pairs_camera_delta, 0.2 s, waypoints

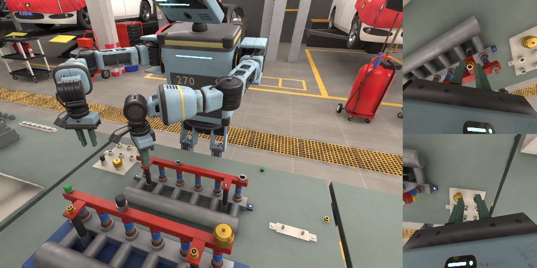R -430 34 801, -1 85 53, -100 0 -2, 28. L -203 95 752, -1 84 54, -51 -47 72, 25. Base. Camera 1486, 0 -84 -54

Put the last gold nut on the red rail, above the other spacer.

R: position x=+8 y=+1 z=-2 | L: position x=+9 y=-13 z=-10 rotation rx=+0.0 ry=-0.6 rz=-0.4 grip=+16 | base forward=+0 left=+0 turn_left=+0.0
